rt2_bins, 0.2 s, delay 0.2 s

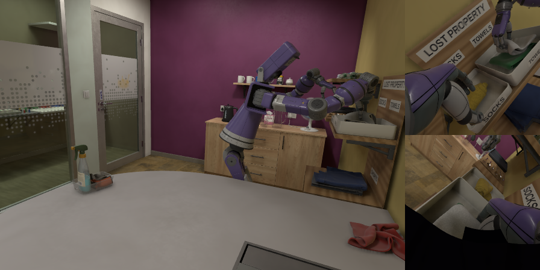R 584 -191 442, 11 -10 -99, 20 98 -7, 6, tips 15 41 122, 16 63 125, 3 61 125, -13 57 122. L 499 118 513, 15 -10 -98, -82 54 -18, 47, tips 15 -16 124, 21 -78 125, 4 -78 125, -12 -78 121. Base. Camera -28 -1705 617, -18 96 -22, 98 19 4

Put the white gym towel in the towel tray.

0 126 120 137 138 127 127 255 128 128 128 128 128 128 128 128 128 128 128 128 128 128 128 128 128 128 130 128 128 128 128 128 128 128 128 128 128 128 128 128 128 128
